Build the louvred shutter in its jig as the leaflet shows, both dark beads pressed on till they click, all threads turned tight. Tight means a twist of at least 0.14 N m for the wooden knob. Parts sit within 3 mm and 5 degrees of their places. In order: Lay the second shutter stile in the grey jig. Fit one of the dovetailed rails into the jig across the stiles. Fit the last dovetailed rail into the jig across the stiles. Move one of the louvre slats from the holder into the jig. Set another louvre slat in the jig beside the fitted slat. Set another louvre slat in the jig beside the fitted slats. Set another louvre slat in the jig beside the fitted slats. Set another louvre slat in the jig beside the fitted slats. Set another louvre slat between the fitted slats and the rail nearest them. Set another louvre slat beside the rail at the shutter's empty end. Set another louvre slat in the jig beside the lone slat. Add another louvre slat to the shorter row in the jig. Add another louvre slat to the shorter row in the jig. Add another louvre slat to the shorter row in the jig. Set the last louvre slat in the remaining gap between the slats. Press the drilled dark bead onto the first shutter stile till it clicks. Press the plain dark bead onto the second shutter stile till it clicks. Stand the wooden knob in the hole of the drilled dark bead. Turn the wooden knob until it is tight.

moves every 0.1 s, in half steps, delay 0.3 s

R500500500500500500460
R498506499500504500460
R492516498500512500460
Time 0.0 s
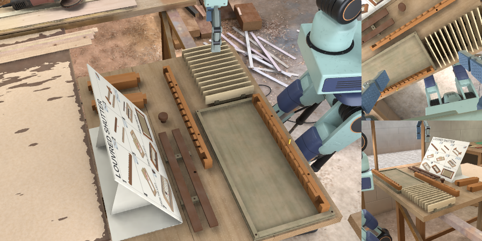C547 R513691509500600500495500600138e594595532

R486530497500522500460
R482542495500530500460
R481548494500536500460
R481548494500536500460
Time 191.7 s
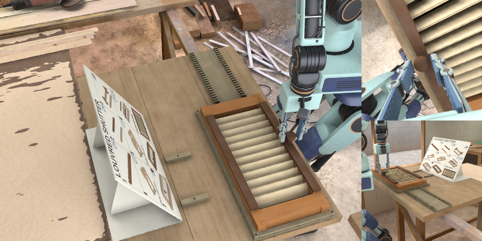C547 R570746461500600500403500477039e571606515

R500500500
hold
hold
hold
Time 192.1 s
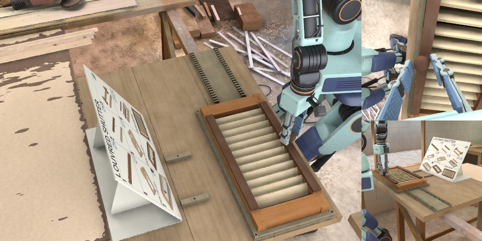C547 R570746461499600500424500435039e566608517

hold
R500502500
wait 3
R500500500500502500478
R500500500498510499500
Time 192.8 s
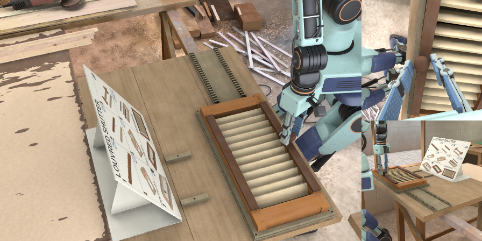C547 R570746461499600500424499435039e566608517

R500500500498536499500
R500500500500562500500
R500500500502574501500
R500500500500572500500
R500500500500546500500
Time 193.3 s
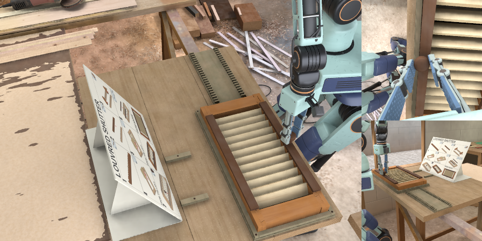C547 R570746461500600499416499445031e567607517

R500500500500518500500
hold
hold
R500500500500502500516
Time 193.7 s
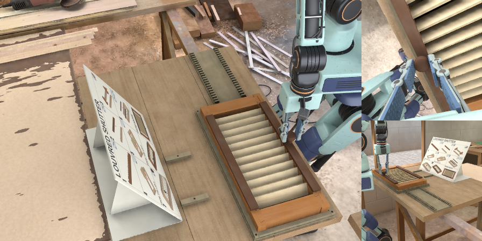C547 R570746461500600500401500487030e572606514

hold
hold
hold
hold
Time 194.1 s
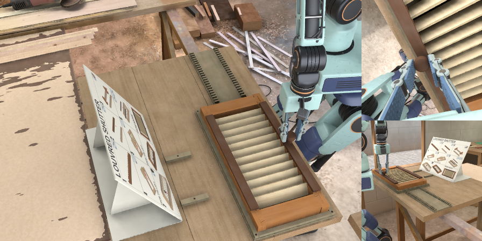C547 R570746461500600500401500489033e572606514

hold
R500488500
R500466500
R500440500
R500416500
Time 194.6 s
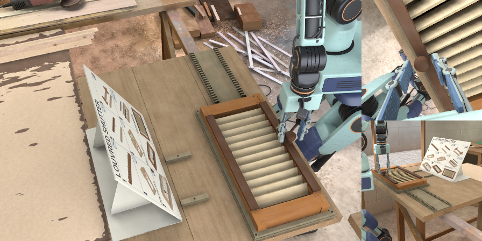C547 R570746461500600500401500489046e572606514

R500414500
R500428500
R500456500
R498482499
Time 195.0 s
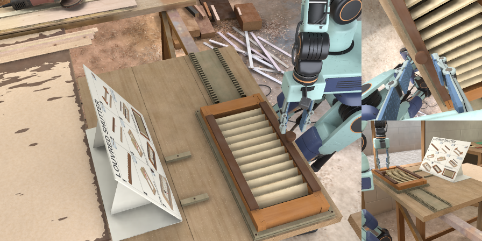C547 R570734461499600499401499489046e580600522

hold
R500500500
hold
R500500500
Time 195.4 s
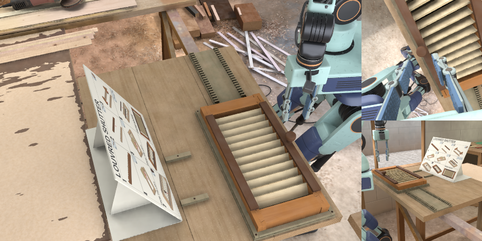C547 R570723461499600499401499489046e588597527

hold
hold
hold
hold
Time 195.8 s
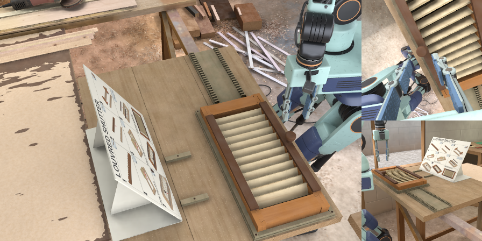C547 R570723461500600500401500489046e588597527

hold
hold
hold
hold
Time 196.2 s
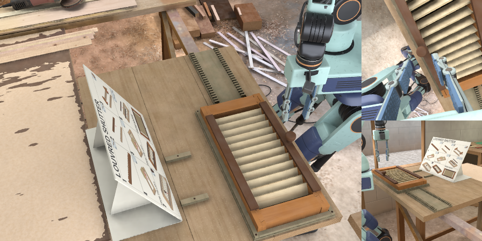C547 R570723461500600500401500489046e588597527

hold
hold
hold
hold
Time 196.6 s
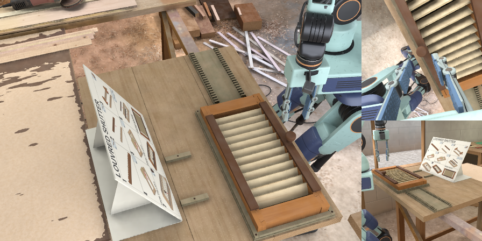C547 R570723461500600500401500489046e588597527

done
